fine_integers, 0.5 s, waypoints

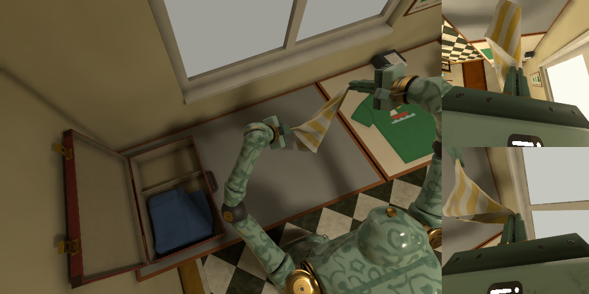R 609 -120 563, 76 20 -61, 62 1 78, 3. L 621 48 378, 17 -78 -60, 93 -7 35, 3. Base. Camera 324 379 1110, 41 -8 -91, -34 -94 -7
60913,-11962,56322,16374,18278,9996,260,62085,4825,37767,17838,13874,-4929,281,0,0,0

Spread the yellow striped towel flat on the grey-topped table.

63261,-12822,55822,16489,18276,10106,0,64399,8237,41767,17803,14275,-1534,0,-7,-13,-4
